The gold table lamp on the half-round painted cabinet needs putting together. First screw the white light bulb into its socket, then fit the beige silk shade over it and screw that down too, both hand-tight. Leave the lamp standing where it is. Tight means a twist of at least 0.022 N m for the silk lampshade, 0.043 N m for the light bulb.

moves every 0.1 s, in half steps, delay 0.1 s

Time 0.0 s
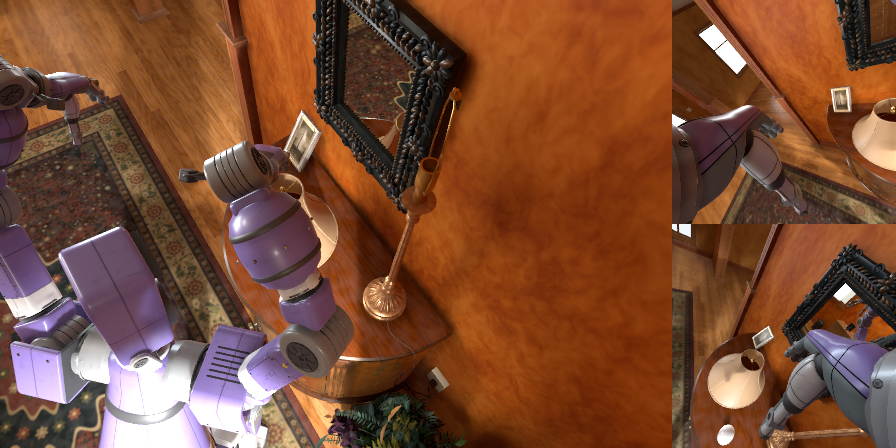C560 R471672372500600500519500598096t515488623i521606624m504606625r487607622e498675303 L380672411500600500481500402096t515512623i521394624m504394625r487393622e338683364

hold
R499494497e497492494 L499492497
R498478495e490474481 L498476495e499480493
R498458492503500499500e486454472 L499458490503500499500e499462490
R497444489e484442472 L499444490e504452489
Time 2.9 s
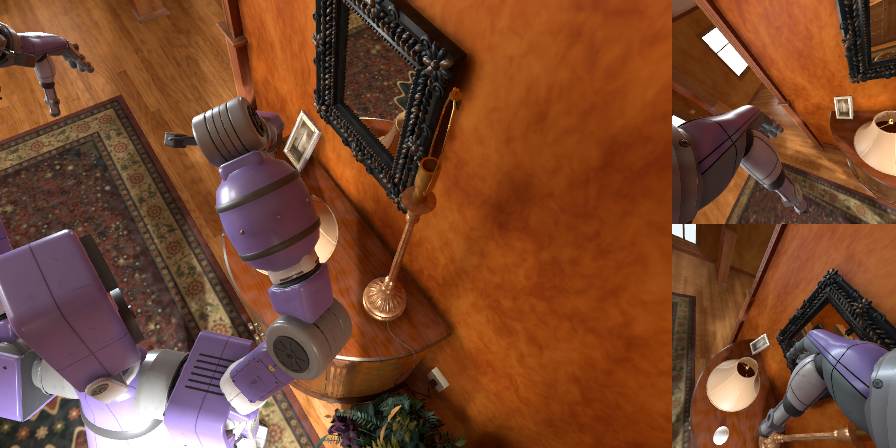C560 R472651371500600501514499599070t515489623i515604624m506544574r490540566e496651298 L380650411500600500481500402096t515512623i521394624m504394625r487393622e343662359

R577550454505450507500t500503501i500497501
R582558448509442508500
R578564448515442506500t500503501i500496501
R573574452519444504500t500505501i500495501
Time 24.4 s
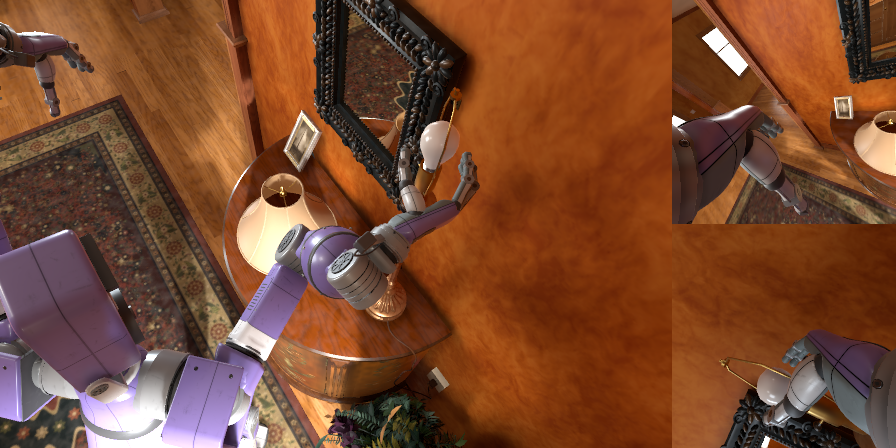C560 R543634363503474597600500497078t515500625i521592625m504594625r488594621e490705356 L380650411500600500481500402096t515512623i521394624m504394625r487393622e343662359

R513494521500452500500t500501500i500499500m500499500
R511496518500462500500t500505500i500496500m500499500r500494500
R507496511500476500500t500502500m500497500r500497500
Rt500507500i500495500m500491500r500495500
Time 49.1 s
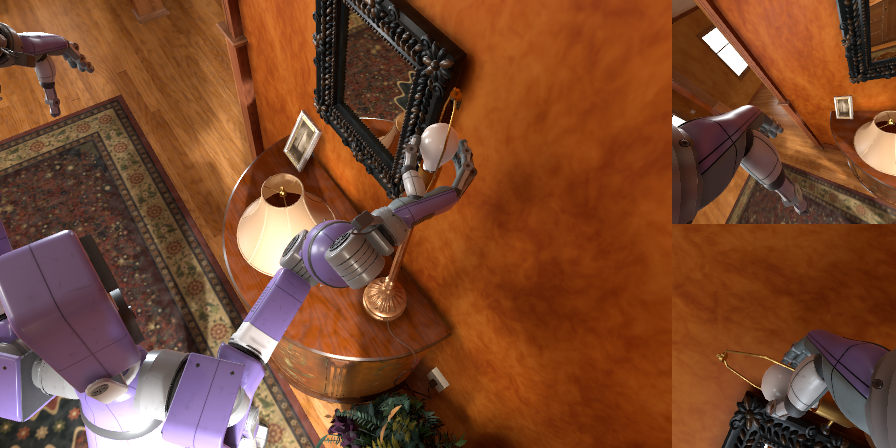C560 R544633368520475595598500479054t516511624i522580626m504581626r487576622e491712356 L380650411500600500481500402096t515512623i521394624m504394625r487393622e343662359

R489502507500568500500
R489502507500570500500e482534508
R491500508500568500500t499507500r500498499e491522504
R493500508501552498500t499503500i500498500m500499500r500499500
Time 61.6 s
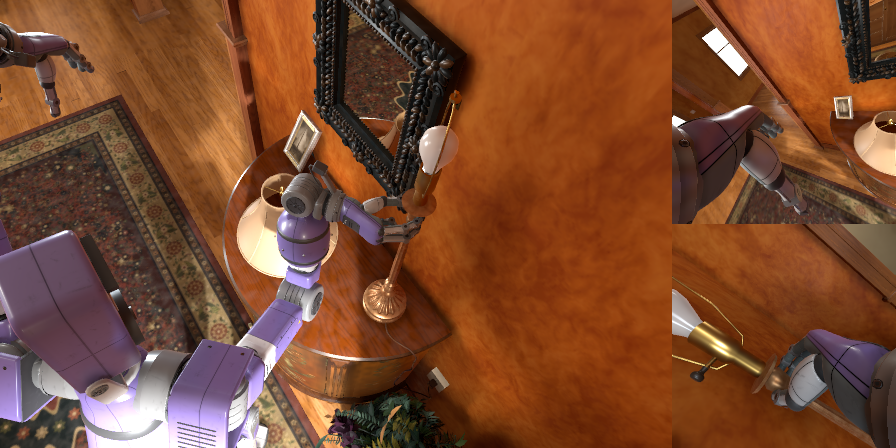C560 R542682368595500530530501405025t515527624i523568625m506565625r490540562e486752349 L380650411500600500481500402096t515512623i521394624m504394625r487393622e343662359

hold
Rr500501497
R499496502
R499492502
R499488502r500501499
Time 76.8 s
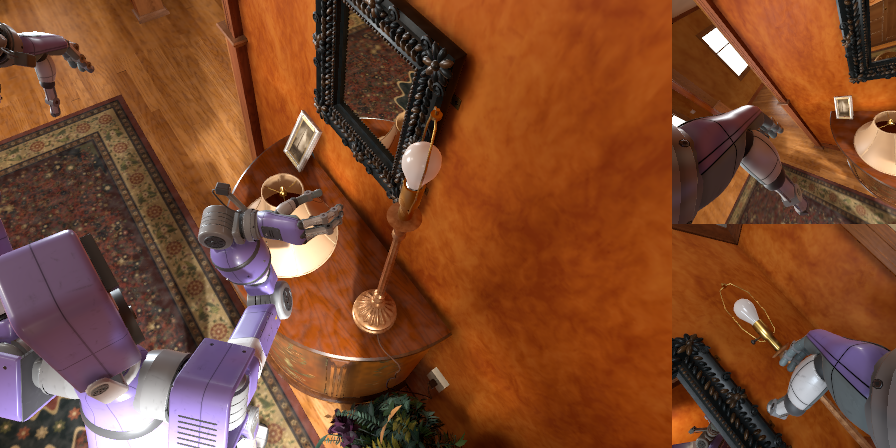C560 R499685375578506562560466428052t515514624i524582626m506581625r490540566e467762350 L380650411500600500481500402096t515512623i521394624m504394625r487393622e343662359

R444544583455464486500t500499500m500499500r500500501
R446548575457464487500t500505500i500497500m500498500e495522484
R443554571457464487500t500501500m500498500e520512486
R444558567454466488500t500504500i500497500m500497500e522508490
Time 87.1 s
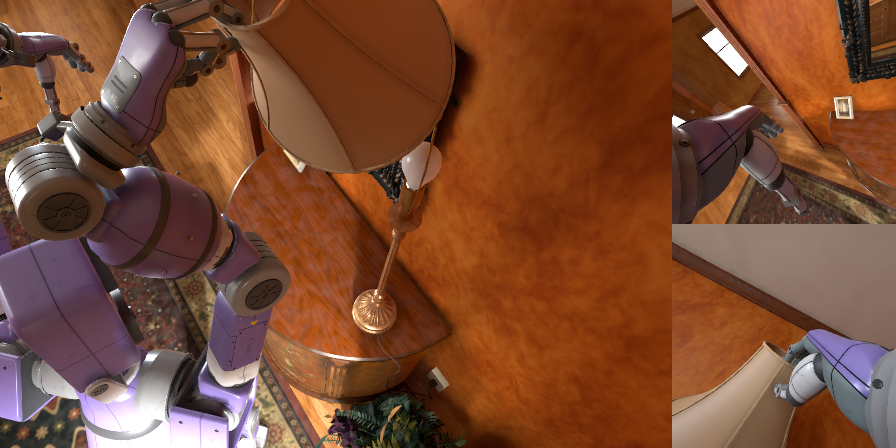C560 R476572348571526566521403516009t515536623i523564624m506557624r490543556e474647318 L380650411500600500481500402096t515512623i521394624m504394625r487393622e343662359

R562540487493516508500t501506499i499497500
R566538501491510511500
R566530505489506515500
R570520503487502518500
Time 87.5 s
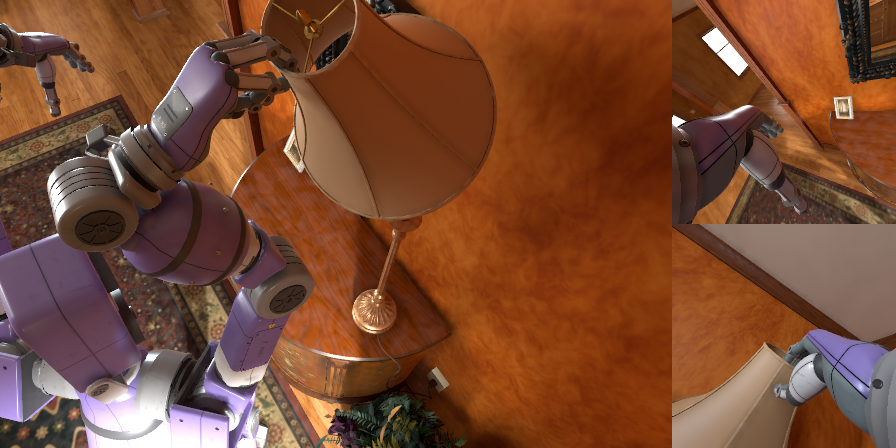C560 R490580344577533555528406517010t515536623i523564625m506557624r490543556e483651319 L380650411500600500481500402096t515512623i521394624m504394625r487393622e343662359

R573514498486498520500
R571512497486494520500
R568514497486494520500
R558522503488494516500t501507498i500495499m500496499
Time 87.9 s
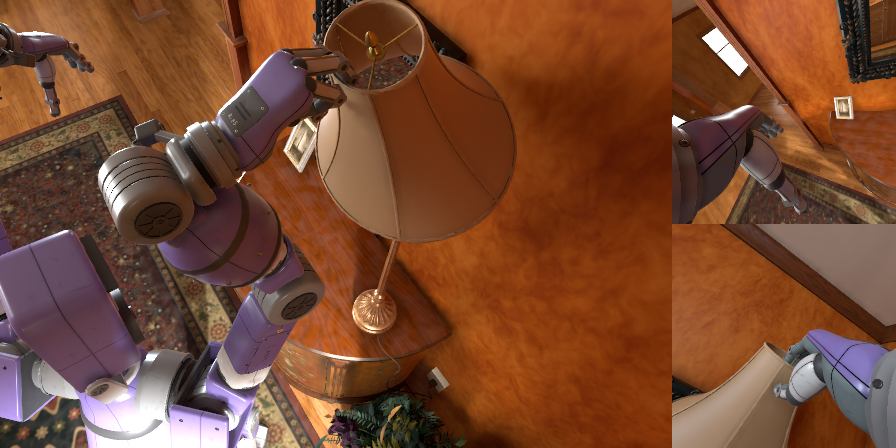C560 R504584344570549552541413526009t515536624i523564625m506557624r490543556e486651316 L380650411500600500481500402096t515512623i521394624m504394625r487393622e343662359

R552528506489494515500
R545534510489496512500
R540536511489496512500t501508498
R532534513489496515500
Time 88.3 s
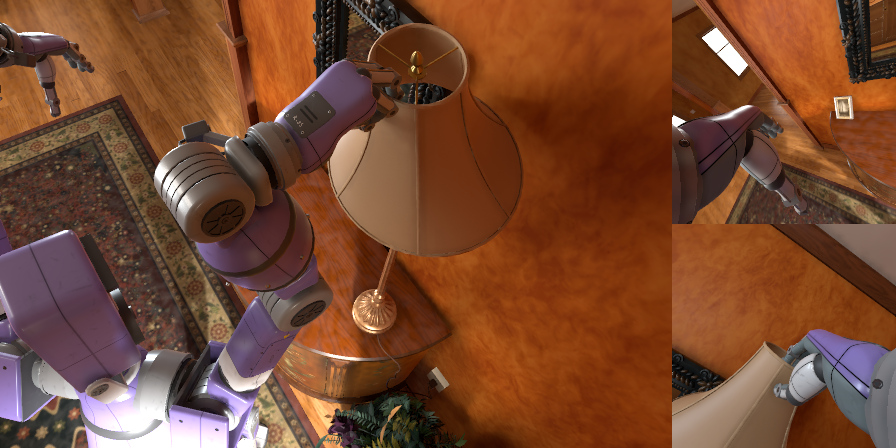C560 R516591345562562549550421536008t515536624i523562625m506556625r490543556e489652315 L380650411500600500481500402096t515512623i521394624m504394625r487393622e343662359

R527532513488496516500
R521530512488496514500
R518526513489494512500
R516524512491496511500t501509497m500496498
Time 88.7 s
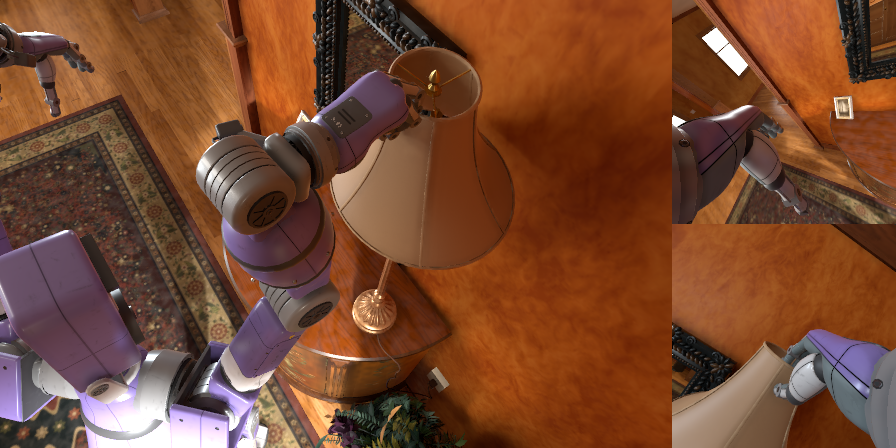C560 R521598348553572545557431544008t515536624i523562624m506556625r490543556e491653315 L380650411500600500481500402096t515512623i521394624m504394625r487393622e343662359

R513520510493496508500
R511518509494498506500
R508512507495498504500
R505506503498500503500
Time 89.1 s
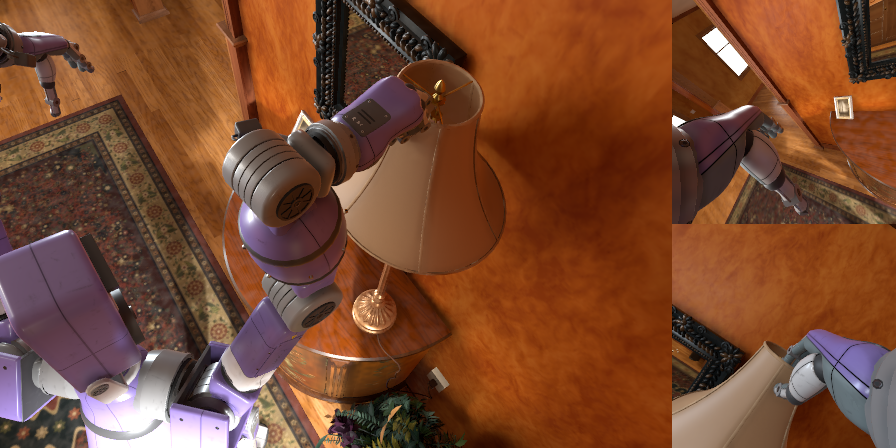C560 R524603350546578542560437550007t515536623i523562624m506556625r490543556e492654315 L380650411500600500481500402096t515512623i521394624m504394625r487393622e343662359

hold
hold
hold
R497500501
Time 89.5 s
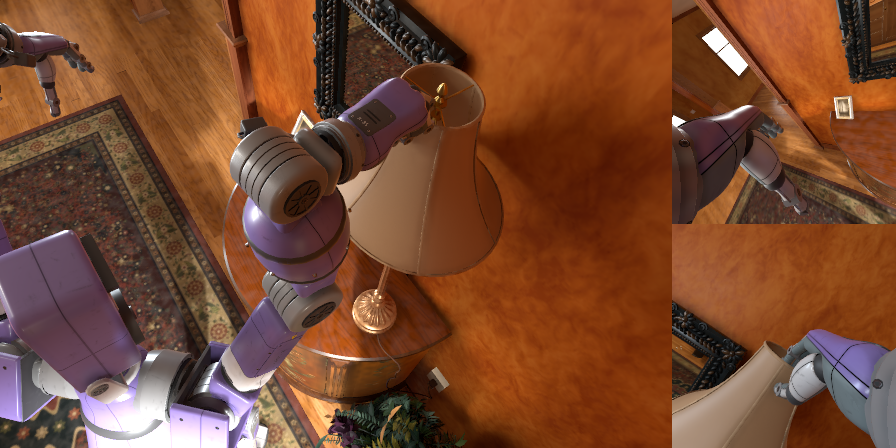C560 R525604350545579541561439550007t515537623i523562624m506556625r490543556e492654315 L380650411500600500481500402096t515512623i521394624m504394625r487393622e343662359

R497502501499500502500
R497504501496500502500
R497506501496498502500
R496506502498498503500
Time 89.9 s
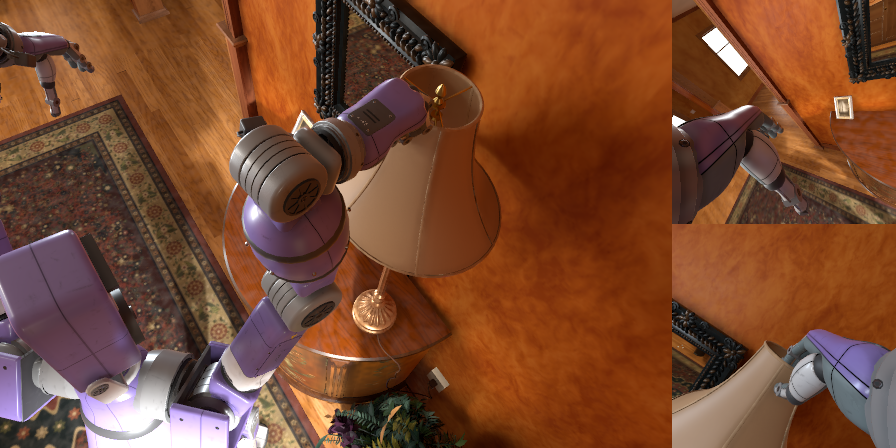C560 R524605351544580540562441551007t515537623i523562624m506556625r490543556e492654315 L380650411500600500481500402096t515512623i521394624m504394625r487393622e343662359

R498508503497500505500e504500493
R497506501e510498483
R499506497e523504472
R501510498e526508474
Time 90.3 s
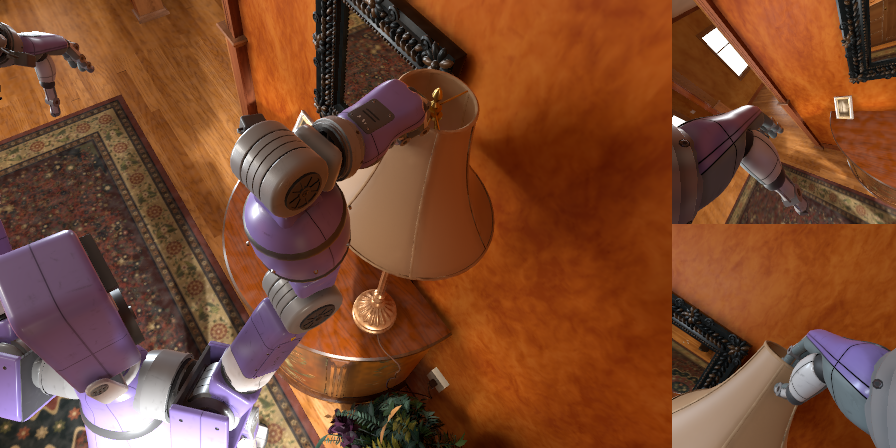C560 R524606351542582538563443553007t515537623i523562624m506556625r490543556e493653313 L380650411500600500481500402096t515512623i521394624m504394625r487393622e343662359

R501510498e523508481
R500510500e517508491
R498506499e513506494
Re508504493
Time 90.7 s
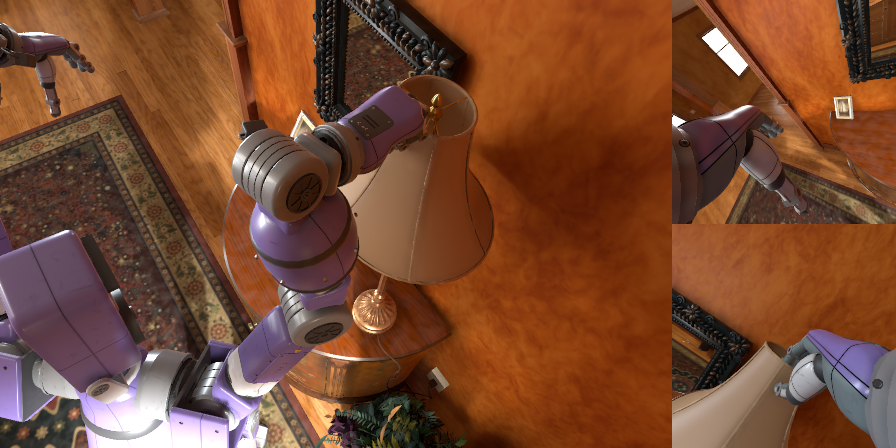C560 R524609351542582539563443553006t515537623i523562624m506556625r490543556e497655309 L380650411500600500481500402096t515512623i521394624m504394625r487393622e343662359

R498502499
R499500497
hold
R501498498
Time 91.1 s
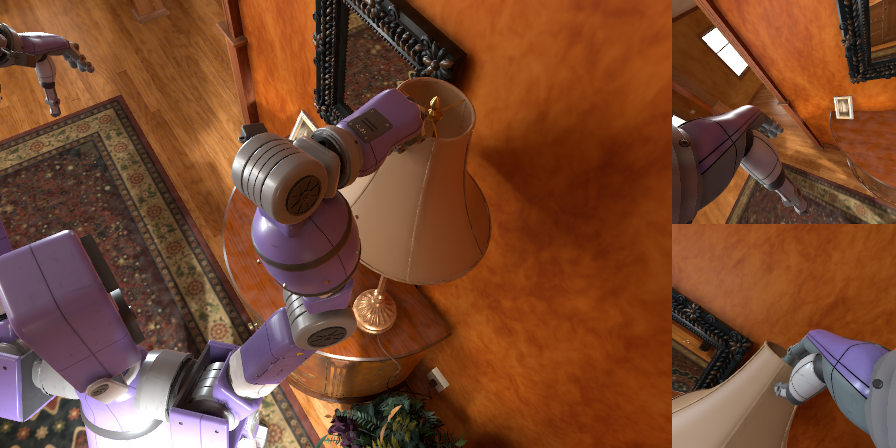C560 R524609351541582538563443553006t516537623i523562624m506556625r490543556e499656309 L380650411500600500481500402096t515512623i521394624m504394625r487393622e343662359

R503498499
R502498501
R501498503
R500498504
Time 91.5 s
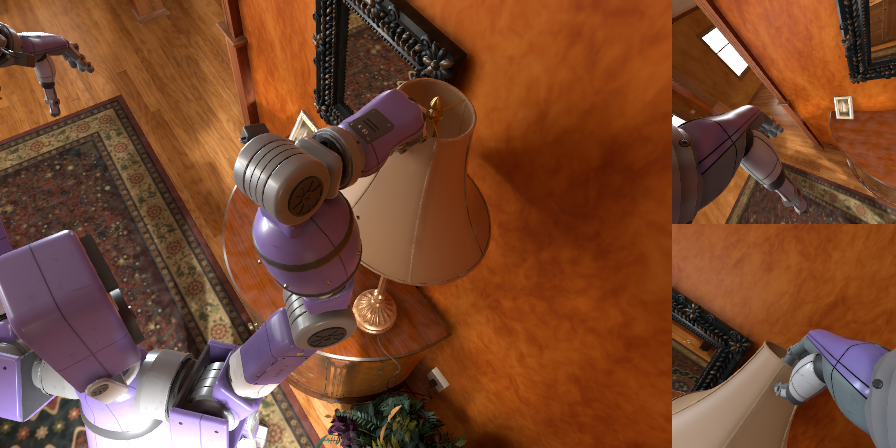C560 R524609351541583539563444553006t515537623i523562624m506556625r490543556e499656308 L380650411500600500481500402096t515512623i521394624m504394625r487393622e343662359

R497498505
R495498502
hold
R497500498
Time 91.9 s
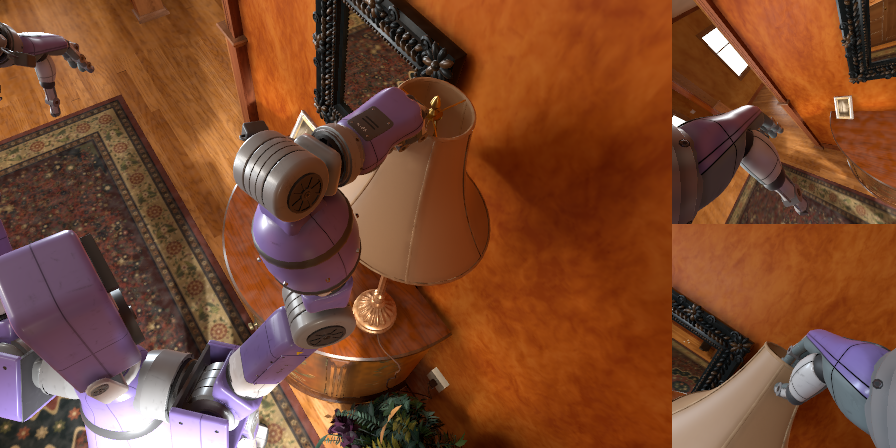C560 R524609351541583538564444553006t516537623i523562624m506555625r490543556e498656309 L380650411500600500481500402096t515512623i521394624m504394625r487393622e343662359

R501500498
R501500498
R501502498
Rt500506498i500496499m500496498
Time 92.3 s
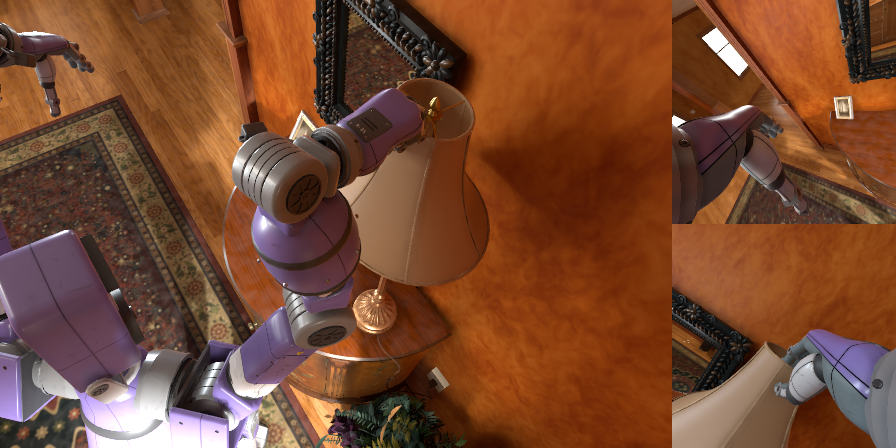C560 R524610351541582539563444553006t516537623i523562624m506555625r490543556e499656309 L380650411500600500481500402096t515512623i521394624m504394625r487393622e343662359

hold
hold
R498502503500504500500e501498494
R497502505500510500500e499496493
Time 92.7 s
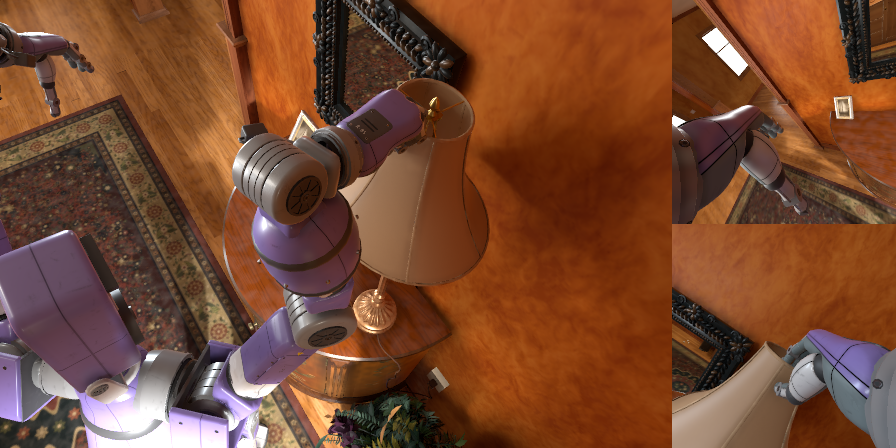C560 R524610351541582539564444553006t516538623i524562625m506555625r490543556e499656309 L380650411500600500481500402096t515512623i521394624m504394625r487393622e343662359

R495500509501516498500e495494497
R494500510501518498500e493494501
R495498509500512500500e489492499
R499494502
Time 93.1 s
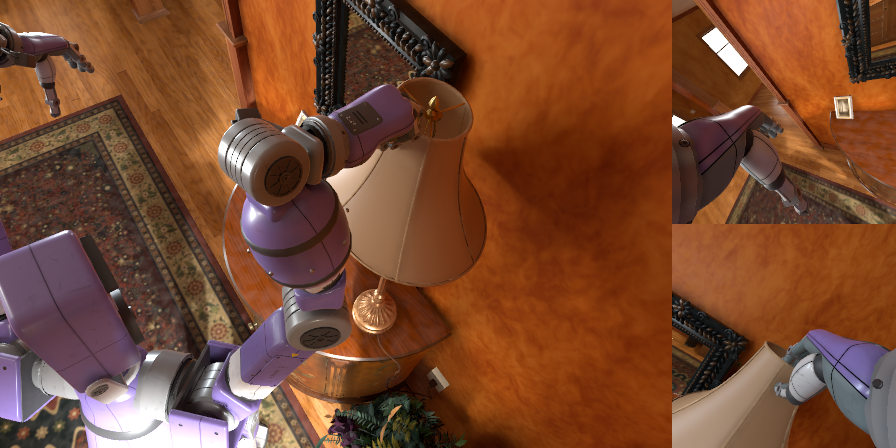C560 R523610352545582534568443546006t516538623i524562624m506555625r490543556e498655308 L380650411500600500481500402096t515512623i521394624m504394625r487393622e343662359

R500492500
hold
R498494499
hold
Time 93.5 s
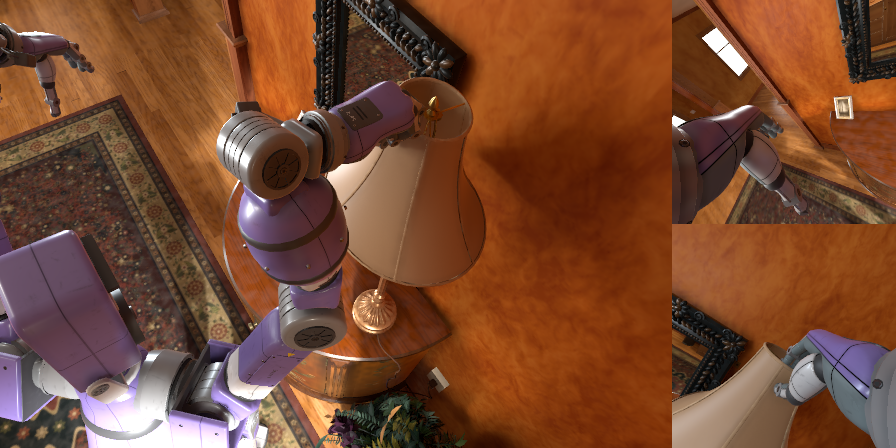C560 R523609353545583533570444545006t515537623i524560624m506555625r490543556e496653308 L380650411500600500481500402096t515512623i521394624m504394625r487393622e343662359

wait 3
R498498499501500498500
R497500498t500506499i500499500m500497499
Rt500502500m500499500
Rt500499500i500501500m500501500
